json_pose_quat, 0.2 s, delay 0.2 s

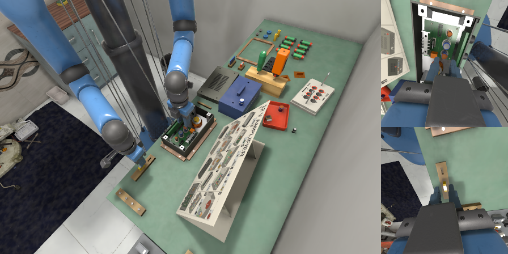R 351 -172 72, -1 2 -100, 92 40 0, 22. L 298 62 93, 0 -1 -100, -92 -40 0, 27. Base. Camera 761 -100 780, -51 21 -83, 50 86 -9
{"right": {"position": [0.351, -0.172, 0.072], "rotation": [0.012, -0.547, -0.837, -0.007], "gripper": 0.022}, "left": {"position": [0.298, 0.062, 0.093], "rotation": [0.002, 0.837, -0.547, 0.003], "gripper": 0.027}, "base": [0.000, 0.000, 0.000]}

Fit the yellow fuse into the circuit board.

{"right": {"position": [0.352, -0.178, 0.068], "rotation": [0.003, -0.547, -0.837, 0.003]}}
